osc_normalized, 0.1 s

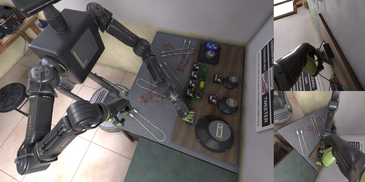R 422 -247 266, 47 -11 -87, -13 97 -19, 10, tips 17 29 106, 18 65 107, 6 44 74, -10 40 66, -21 39 60. L 716 -59 65, 89 21 -40, -25 97 -5, 0, tips 19 -35 105, 19 -55 108, 6 -45 64, -10 -43 57, -21 -41 52. Base. Camera 567 -364 807, -24 40 -88, 93 36 -9

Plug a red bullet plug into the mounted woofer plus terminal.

[0.000, 0.000, 0.000, 0.000, 0.000, 0.000, 0.78, 0.000, 0.000, 0.000, 0.000, 0.000, 0.000, 0.000, 0.000, 0.000, 0.000, 0.000, 0.000, 0.000, 0.000, 0.000, 0.000, 0.000, 0.003, 0.000, 0.000, 0.000, 1.00, 0.000, 0.000, 0.000, 0.000, 0.000, 0.000, 0.000, 0.000, 0.000, 0.000, 0.000, 0.000, 0.000, 0.000, 0.000, 0.000, 0.000, 0.000]
